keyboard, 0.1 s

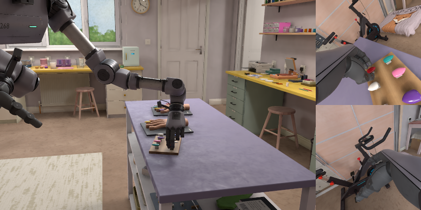R -293 194 544, 71 62 -35, -48 5 -88, 96, tips 15 -12 123, 26 105 124, 5 106 125, -16 106 122, -40 102 103. L 57 451 1127, 0 100 -3, 15 3 99, 21, tips 15 -29 124, 22 -66 125, 5 -65 125, -11 -40 66, -27 -38 60. Base. Camera 489, 0 24 97, 100 0 0

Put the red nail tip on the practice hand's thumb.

L> x8 thumb 0 -1 0 middle 0 1 0
